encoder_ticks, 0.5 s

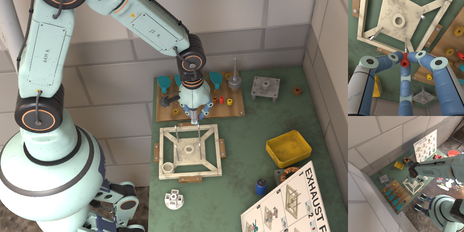R joints 7 13 123 1 36 -77, 378 -45 121, 1 0 -100, 35 94 0, 8, tips 0 -13 146, 9 5 146, -10 5 145. Torso joints 274. Base. Camera 215 -779 1035, 8 64 -77, 96 -25 -10
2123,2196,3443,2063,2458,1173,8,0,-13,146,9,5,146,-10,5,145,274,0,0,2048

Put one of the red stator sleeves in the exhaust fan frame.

2120,2211,3438,2066,2453,1168,0,0,0,140,-4,-4,137,3,-3,137,274,0,0,2048
